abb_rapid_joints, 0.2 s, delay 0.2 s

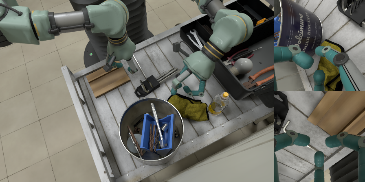R joints 91 24 -104 105 -121 92 45, 458 -74 54, -1 -1 -100, -99 -17 1, 28, tips 0 -26 132, 17 10 133, -18 10 133. L joints 57 11 -31 57 -134 97 155, 650 20 81, 10 -75 -65, -93 16 -32, 9, tips 0 0 147, 16 -10 108, -16 -10 109. Torso joints 206. Base. Camera 858 -147 643, -43 9 -90, 44 89 -12
T_ROB_R: MoveAbsJ [90.6,23.6,-103.8,105.2,-120.5,92.0,44.7], vmax, fine, tool0;
T_ROB_R: g_MoveTo 28.0;
T_ROB_R: Set_thumb [0.0,-25.8,132.4];
T_ROB_R: Set_index [17.4,9.9,132.6];
T_ROB_R: Set_middle [-17.6,10.0,132.7];
T_ROB_L: MoveAbsJ [57.1,11.3,-31.0,57.4,-133.5,97.1,154.9], vmax, fine, tool0;
T_ROB_L: g_MoveTo 9.4;
T_ROB_L: Set_thumb [0.0,0.1,146.6];
T_ROB_L: Set_index [16.4,-9.6,108.5];
T_ROB_L: Set_middle [-16.3,-9.5,108.6];
Set_torso [206.3];
Set_base [0.0,0.0,0.0];

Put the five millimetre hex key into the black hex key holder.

T_ROB_R: MoveAbsJ [90.0,15.6,-105.2,97.2,-118.3,89.2,29.1], vmax, fine, tool0;
T_ROB_R: g_MoveTo 18.9;
T_ROB_R: Set_thumb [0.0,-20.0,132.1];
T_ROB_R: Set_index [14.4,8.5,131.4];
T_ROB_R: Set_middle [-15.0,8.6,131.8];
T_ROB_L: g_MoveTo 9.5;
T_ROB_L: Set_thumb [0.0,0.2,146.8];
T_ROB_L: Set_index [16.5,-10.3,108.3];
T_ROB_L: Set_middle [-16.2,-9.5,108.6];
Set_base [-0.1,-0.1,0.0];
